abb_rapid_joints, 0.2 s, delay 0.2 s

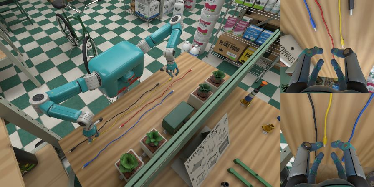R joints 124 118 -119 129 94 -90 74, 300 -491 901, -1 -15 -99, 72 -68 9, 31, tips 0 -23 123, 22 0 123, 0 22 123, -22 0 123. L joints 129 81 -108 135 98 -76 100, 379 281 950, 25 14 -96, -86 -42 -28, 31, tips 0 22 123, 23 0 123, 0 -23 123, -23 0 123. Torso joints 324. Base. Camera 770 -479 1791, -43 41 -80, 72 69 -3
T_ROB_R: MoveAbsJ [123.8,118.5,-118.6,129.1,93.6,-89.8,74.3], vmax, fine, tool0;
T_ROB_R: g_MoveTo 31.4;
T_ROB_R: Set_thumb [0.0,-22.7,123.1];
T_ROB_R: Set_index [22.1,0.0,123.2];
T_ROB_R: Set_middle [0.0,22.1,123.2];
T_ROB_R: Set_ring [-22.1,0.0,123.2];
T_ROB_L: MoveAbsJ [128.7,81.2,-108.5,135.1,98.4,-75.8,99.8], vmax, fine, tool0;
T_ROB_L: g_MoveTo 31.4;
T_ROB_L: Set_thumb [0.0,22.3,123.1];
T_ROB_L: Set_index [22.5,0.0,123.2];
T_ROB_L: Set_middle [0.0,-22.5,123.2];
T_ROB_L: Set_ring [-22.6,0.0,123.2];
Set_torso [324.5];
Set_base [0.0,0.0,0.0];

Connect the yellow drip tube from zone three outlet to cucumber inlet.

T_ROB_R: MoveAbsJ [127.0,121.1,-122.6,129.4,91.4,-90.7,77.1], vmax, fine, tool0;
T_ROB_R: Set_thumb [0.0,-22.8,123.1];
T_ROB_R: Set_index [22.4,0.0,123.3];
T_ROB_R: Set_middle [0.0,22.4,123.3];
T_ROB_R: Set_ring [-22.4,0.0,123.3];
T_ROB_L: MoveAbsJ [122.9,81.1,-112.0,134.6,101.8,-75.3,108.1], vmax, fine, tool0;
T_ROB_L: Set_thumb [0.0,22.4,123.1];
T_ROB_L: Set_index [22.3,0.0,122.7];
T_ROB_L: Set_middle [0.0,-22.3,122.7];
T_ROB_L: Set_ring [-22.3,0.0,122.7];
Set_base [-0.1,0.0,0.0];
